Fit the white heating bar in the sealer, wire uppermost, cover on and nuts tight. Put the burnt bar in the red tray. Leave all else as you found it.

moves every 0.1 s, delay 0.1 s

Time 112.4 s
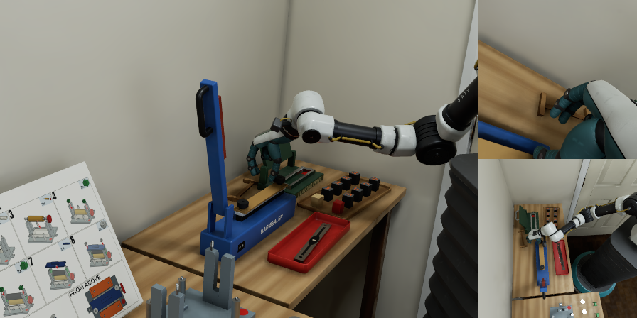C520 R530661662500600500423500563035t522524624i524574625m506574625r490540566l478539560e631621641

R523499483t492496500
R509500474t495491501
R491499475t499489502
R478499483t503491502
R473499499t508496501
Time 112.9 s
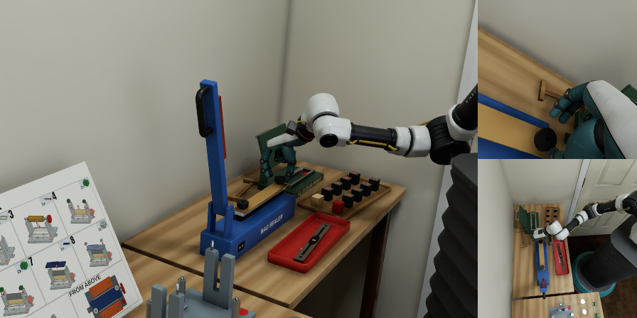C520 R535661655500600500422500563043t506516624i524574625m506574625r490540566l478539560e633625636

R477500514t510504501
R492500524t507511500
R508499526t501514500
R522499516t495512499
R529499502t492505500
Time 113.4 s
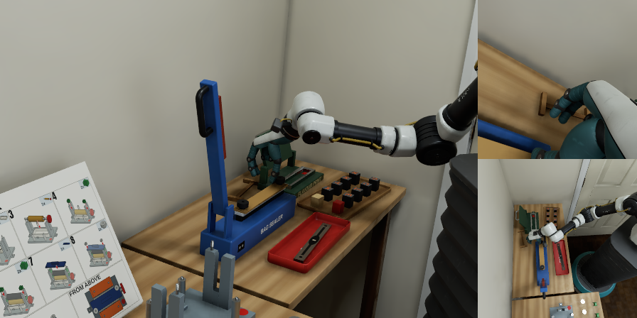C520 R530661662500600499423500563037t525522624i524574625m506574625r490540566l478539560e631622640

R523500484t490497500
R511500474t493491501
R492500473t497488502
R478499481t504488502
R472499498t509493501
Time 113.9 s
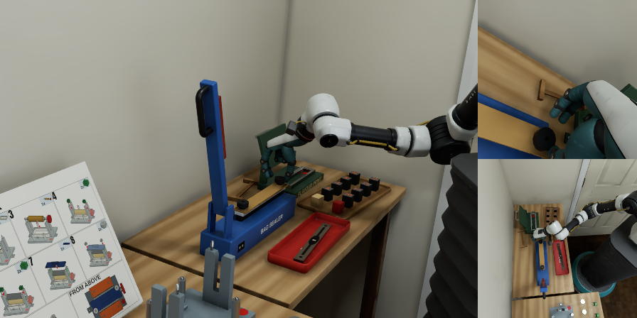C520 R535661656500600500422500563041t505518624i524574625m506574625r490540566l478539560e633625635

R476499514t512502501
R492499524t508510500
R508499526t502514500
R523499516t496512499
R530500501t492506500
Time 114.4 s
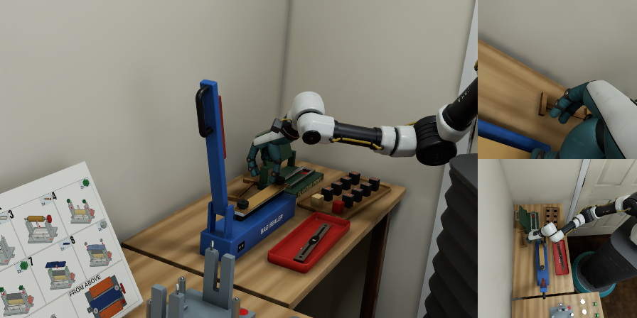C520 R529661662499600499423500563037t526522624i524574625m506574625r490540566l478539560e631622640

R528501482t490497500
R520501469t491489502
R510500471t496484502
Rt501487502
Rt502495501
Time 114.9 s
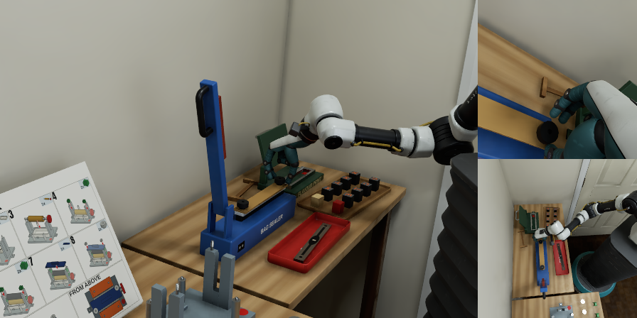C520 R539661654499600500422500563038t512521624i524574625m506574625r490540566l478539560e638624638

Rt503499500
Rt503502500
hold
R498498498500499500500
R485498496500494500500
